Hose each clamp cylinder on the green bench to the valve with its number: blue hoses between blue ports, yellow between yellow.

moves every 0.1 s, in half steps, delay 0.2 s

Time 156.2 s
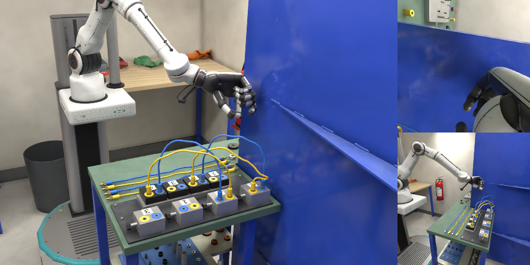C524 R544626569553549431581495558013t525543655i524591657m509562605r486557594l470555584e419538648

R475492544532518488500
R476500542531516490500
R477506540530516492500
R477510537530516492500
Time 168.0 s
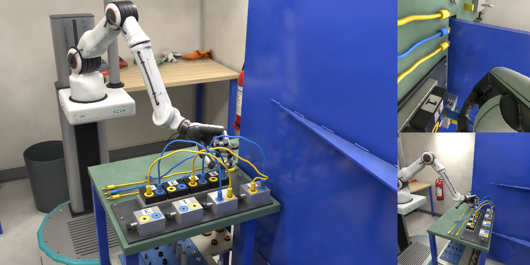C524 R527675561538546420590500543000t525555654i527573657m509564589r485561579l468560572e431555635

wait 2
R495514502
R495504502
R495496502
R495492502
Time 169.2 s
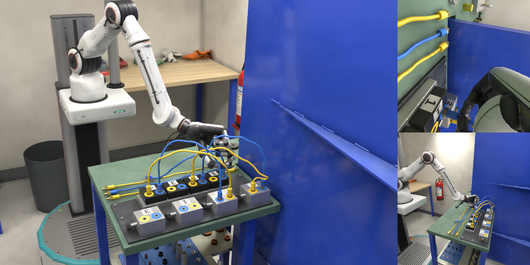C524 R527674561538547420590500543000t526555655i527573658m509564589r485561579l468560572e430554636

R497498501t499501496i500502495m500498509r500498505l501499505
Rt499489500i499515499m500496512r500496511l501497510
Rt499487501i498517500m499499511r500498507l501498506
R496498507t499486502i498515502m499500507
R494502510t499495501i499505501r500500503l501500502
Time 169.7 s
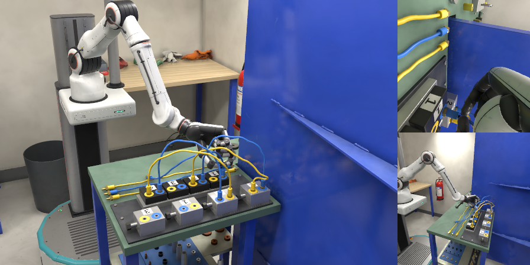C524 R527674561538546420590500543000t525550653i526582655m509561599r486558587l469557580e430554636

R487500523m500500503
R479498541t500502500i500499500r500500503l500500502
R476500567r500500503l500499502
R478504588
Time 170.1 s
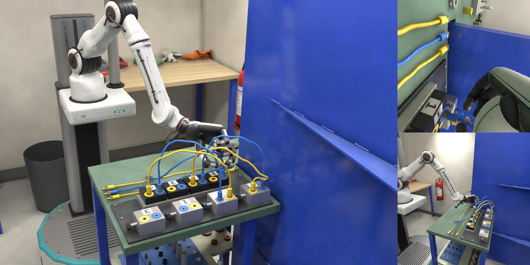C524 R525674565538547420590500543014t524542655i525592657m509561605r486558591l470556583e430553637

R480502604
R478490600501500498500
R459468560507494495500
R439448514515488490500l501500500
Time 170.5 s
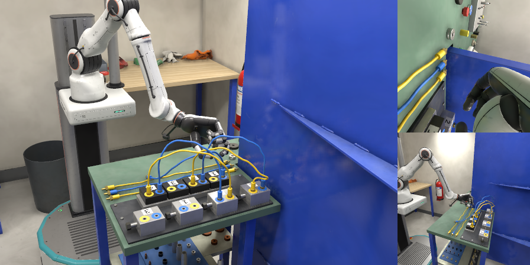C524 R521675581538547420590500543012t524543655i525591657m509562606r486558594l469555584e430548644

R434444486523484488500
R441452483526484487500
R443458484526484490500
R444462485528482495500
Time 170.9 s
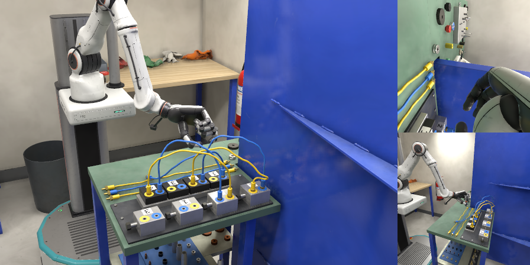C524 R510665588549552430586487550012t524543655i525591657m509562606r486558594l470555584e419539646

R444464482529484498500
R443468479529484502500
R440474476527484509500
R440480473527486513500
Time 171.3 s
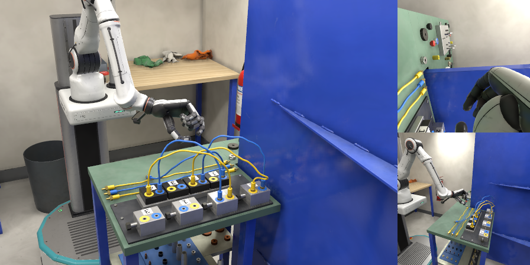C524 R499657586559562448578473556012t524543655i525591657m509562606r486558594l470555584e407535643

R441488471529488518500
R442498469528490523500
R444510469526492526500
R447518468525494528500
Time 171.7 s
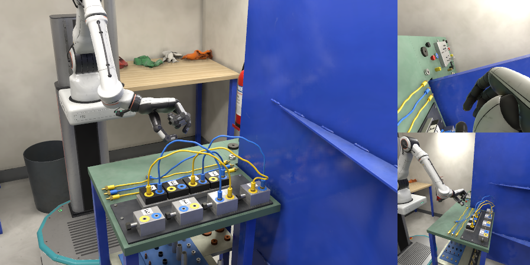C524 R487654582557576468575469558012t524543655i525591657m509562606r486558594l470555584e399534640

R451524468523498532500
R456528468522500535500
R463532472519500536500
R467534472516502537500
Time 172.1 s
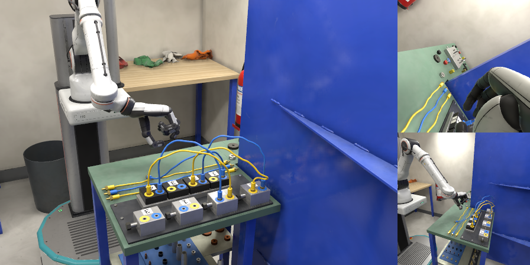C524 R475660577541590486579473556012t524543655i525591657m509562606r486558594l470555584e398538634

R468540475513504537500
R469546478512506536500
R471558482509506533500
R474568485506506526500
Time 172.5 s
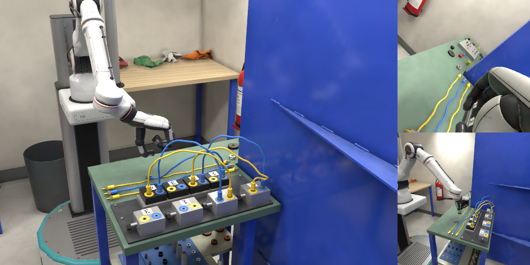C524 R467668572516599498584487553012t524543655i525591657m509562606r486558594l470555584e401544627

R479562493503504515500
R483546497
R489522499
hold
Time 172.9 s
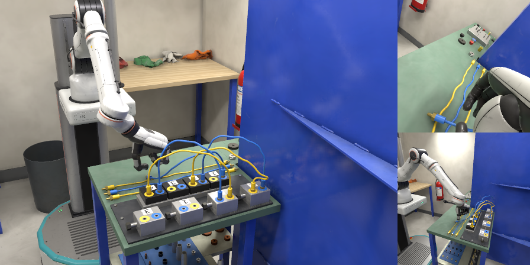C524 R462682570500600503587498549012t524543655i525591657m509562606r486558594l470555584e405552620

hold
hold
hold
hold
R502518508500498500500
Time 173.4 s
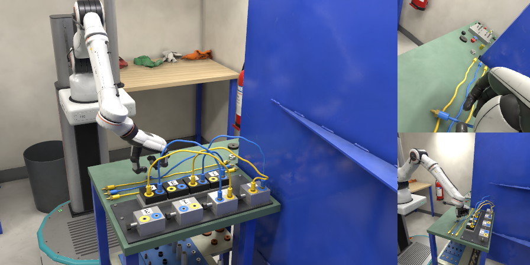C524 R461684569500600502587499549012t524543655i525591657m509562606r486558594l470555584e405553619

R504536514
R501542514
R500532509
R500522504
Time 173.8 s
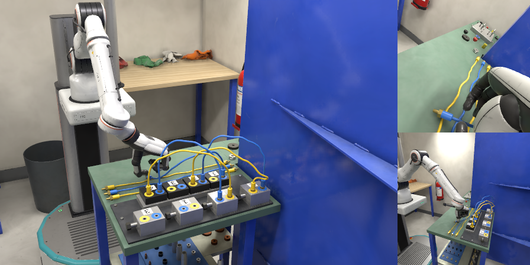C524 R462689571500600503586499550012t524543655i525591657m509562606r486558594l470555584e406555618

R501516503
R499508502
hold
hold
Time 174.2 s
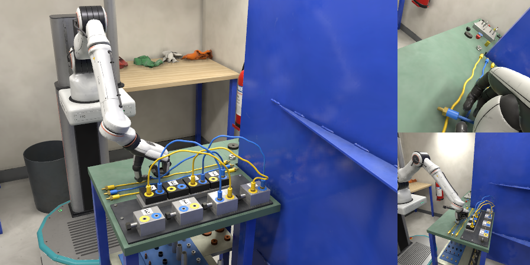C524 R462694572500600503586499550012t524543655i525591657m509562606r486558594l470555584e407557616

hold
Rt500502500i500497500
Rt500504500i500495500
R499500502t500504500i500495500
Rt500503500i501494500
Rt500502500i501494500
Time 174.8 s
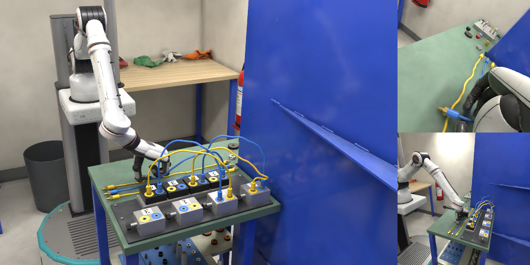C524 R462694572500600502587499550011t524544655i525590657m509562606r486558594l470555584e407557616

Rt500502500i501494500
Rt500503500i500494500
Rt500504500i500494500
Rt500504500i501494500
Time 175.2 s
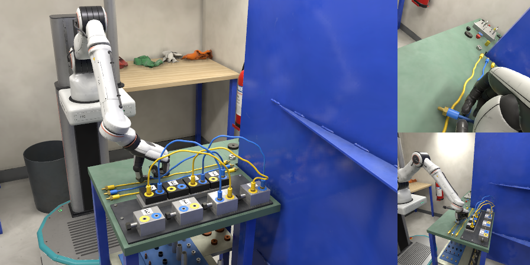C524 R462694572500600502587499550004t524548655i526583657m509562606r486558594l470555584e407558616

Rt500504500i501494499
Rt500504500i501494499
Rt500505499i501494498
Rt500501499i500497498
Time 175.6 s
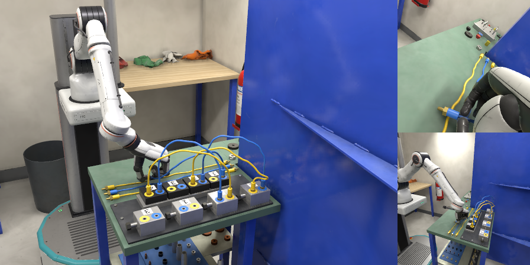C524 R462694572500600502587499550000t524552655i526577658m509561606r486558594l470555584e407558616

Rt501511494i502488493m500500497r500500498l500500498
R499492502499498497500t503520489i504480487m500499495r500500496l501500496
R506454501495498493500t504527485i506475482r500500496
R513412501492498486500m500500495r500500496l501501496
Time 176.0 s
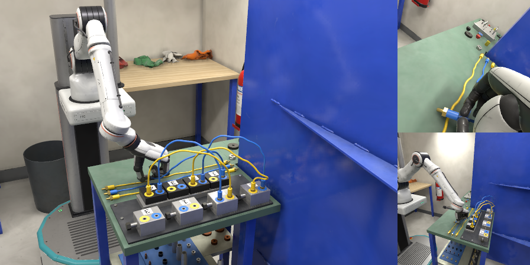C524 R462694572500600502587499550000t525553655i526575658m509562605r486558593l470555584e407558616

R513388498487498481500m500500495r500500496l501501496
R506388494485498478500t504522488i505479486r500501496
R502390488483498477500t504524486i505477483m500500496r500501496l500501497
R502394485482500479500m500500496r500501496l500501497
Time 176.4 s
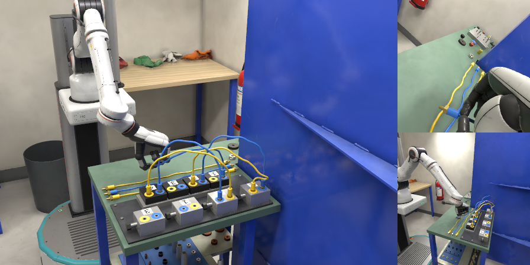C524 R465679571509599496585494552000t524555654i527573656m509561598r486557588l470556579e403548623

R505396480481500478500m500500496r500501496l500501497
R506396473478500478500m500501496r500501496l500501497
R510404466476502477500
R516408459476504477500m500502498r499502498l500501498
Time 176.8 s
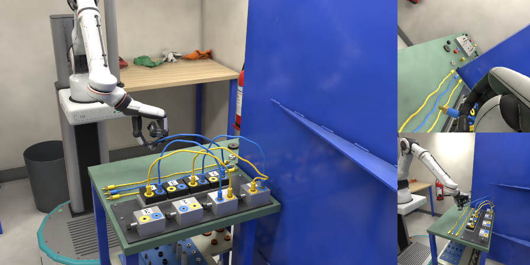C524 R467655567526595481584488553000t524555654i527573656m509561593r486558583l470558575e396536635

R522420446475504479500m500502498l500501499
R528430433472506480500r499502499
R536448424471508482500
R544462417471508482500r500501499
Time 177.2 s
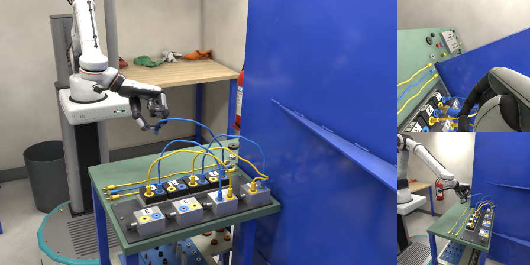C524 R471635556539584463583485554000t525555654i527573656m509563590r486560580l469559572e392531642

R546480414472510484500
R546490411472512484500
R548502410471514486500
R548514410472514489500
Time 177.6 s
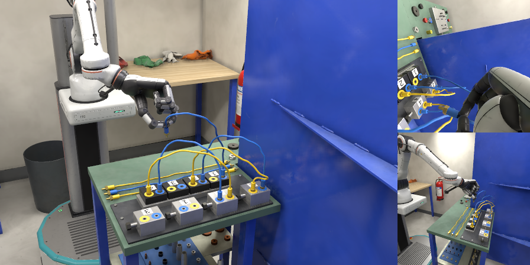C524 R481626537546570445584485552000t525555654i527573656m509564589r486561579l469559572e394534638

R546534414473516491500
R541554424476516493500
R528578449480514498500
R516596472485514503500
